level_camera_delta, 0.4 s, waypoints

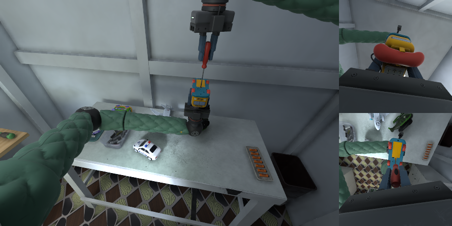R 119 145 469, 0 100 1, 98 0 20, 22. L 123 293 488, 0 -100 -1, -99 0 16, 57. Base. Head 9 39. Camera 689, 0 64 77, 100 0 0

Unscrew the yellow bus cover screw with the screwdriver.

R500494500500479500478 L500498500500500500490 B500500500
